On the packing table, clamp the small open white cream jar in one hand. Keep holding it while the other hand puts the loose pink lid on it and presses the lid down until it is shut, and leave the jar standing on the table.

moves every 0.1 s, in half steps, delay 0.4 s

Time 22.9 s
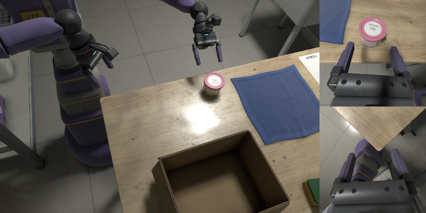C559 R459645364532594487462500407068e392597348 L544658390519543411402500480068e486629460

hold
hold
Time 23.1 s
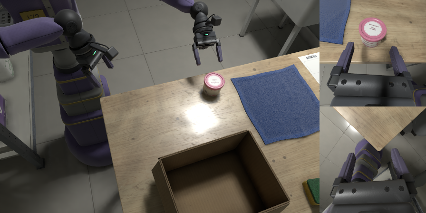C559 R459645364532594487462500407068e392597348 L544658390519542411402500480068e486629460

hold
hold
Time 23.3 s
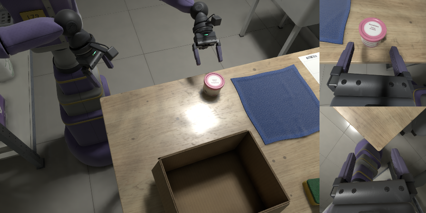C559 R459645364532594487462500407068e392597348 L544658390519542411402500480068e486629460

hold
hold
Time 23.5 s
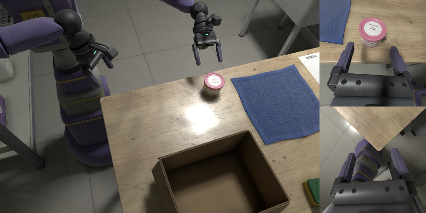C559 R459645364532594487462500407068e392597348 L544658390519542411402500480068e486629460

done
